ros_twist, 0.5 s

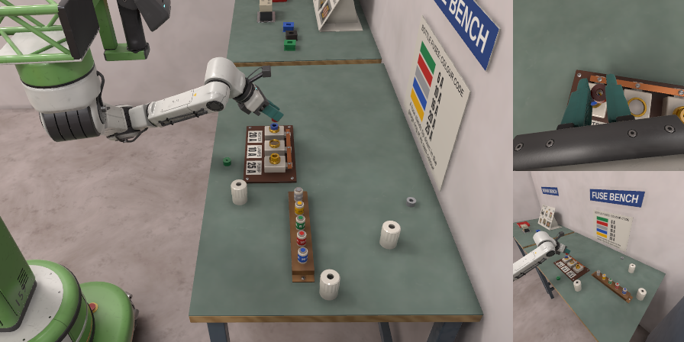R 773 321 107, 67 21 -71, 29 -96 -1, 23. Base. Camera 722 -827 871, -1 76 -65, 100 -2 -4

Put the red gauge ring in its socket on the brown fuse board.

twist: {linear: {x: -0.016, y: -0.098, z: -0.052}, angular: {x: -0.03, y: 0.07, z: -0.13}}
gripper: {position: 0.013}
cmd_vel: {linear: {x: 0.000, y: 0.000}, angular: {z: 0.000}}
